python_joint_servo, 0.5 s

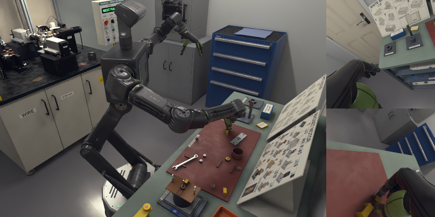R joints 70 23 -76 62 103 -64 -79, 566 -54 24, 20 4 -98, -25 97 -1, 2, tips 15 34 125, 16 58 126, 7 44 74, -10 40 66, -21 39 59. L joints 82 83 -40 137 91 -98 52, 333 304 306, 0 0 -100, -100 0 0, 96, tips 15 12 123, 21 -106 124, 4 -106 125, -13 -107 122, -28 -104 102. Torso joints 436. Base. Camera 376 -1083 775, -13 84 -53, 99 15 -1
right.servo_j([1.218, 0.402, -1.328, 1.089, 1.804, -1.118, -1.385])
right.gripper.move(0.002)
right.move_thumb(0.015, 0.034, 0.125)
right.move_index(0.016, 0.058, 0.126)
right.move_middle(0.007, 0.044, 0.074)
right.move_ring(-0.010, 0.040, 0.066)
right.move_little(-0.021, 0.039, 0.059)
left.servo_j([1.437, 1.443, -0.693, 2.385, 1.584, -1.708, 0.903])
left.gripper.move(0.096)
left.move_thumb(0.015, 0.012, 0.123)
left.move_index(0.021, -0.106, 0.124)
left.move_middle(0.004, -0.106, 0.125)
left.move_ring(-0.013, -0.107, 0.122)
left.move_little(-0.028, -0.104, 0.102)
torso.move(0.436)
base.move(0.000, 0.000, 0.000)

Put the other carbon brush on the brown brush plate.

right.servo_j([1.229, 0.405, -1.325, 1.099, 1.803, -1.128, -1.372])
right.gripper.move(0.000)
right.move_thumb(0.017, 0.046, 0.121)
right.move_index(0.018, 0.047, 0.122)
right.move_middle(0.007, 0.044, 0.069)
right.move_ring(-0.010, 0.040, 0.061)
right.move_little(-0.020, 0.040, 0.056)
